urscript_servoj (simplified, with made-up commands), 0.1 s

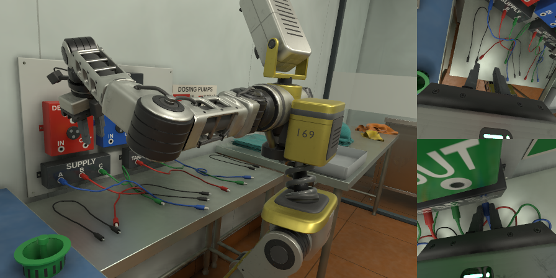R joints 61 20 -72 93 36 -88 70, 535 -62 85, 49 -4 -87, -9 -100 0, 14. L joints 106 97 -85 109 -72 91 -161, 354 417 279, 26 -29 -92, 1 -95 31, 31. Torso joints 378. Base. Camera -264 831 460, 54 -81 -24, -82 -57 8
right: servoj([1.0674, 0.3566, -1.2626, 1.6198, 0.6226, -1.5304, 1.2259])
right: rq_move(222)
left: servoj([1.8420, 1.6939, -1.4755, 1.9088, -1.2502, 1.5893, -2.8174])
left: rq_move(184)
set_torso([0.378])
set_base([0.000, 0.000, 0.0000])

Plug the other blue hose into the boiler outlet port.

right: servoj([1.0797, 0.3440, -1.2546, 1.5609, 0.6244, -1.4962, 1.1915])
right: rq_move(255)
left: servoj([1.8401, 1.6888, -1.4778, 1.9037, -1.2511, 1.5873, -2.8180])
